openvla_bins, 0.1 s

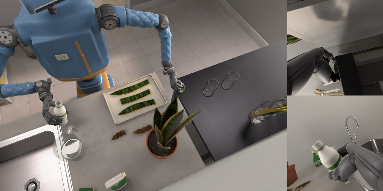R -418 107 926, 85 51 9, -30 64 -71, 37, tips 16 17 123, 26 69 125, 6 73 125, -15 76 121. L 277 -46 1281, 83 54 14, 38 -73 57, 14, tips 16 -24 123, 25 -65 125, 6 -44 71, -13 -40 63. Camera 1134, -1 -46 -89

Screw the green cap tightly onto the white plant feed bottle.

128 128 128 128 128 128 59 128 128 128 128 128 128 128 128 128 128 128 128 128 128 128 128 128 128 0 128 128 128 128 128 128 128 128 127 128 128 128
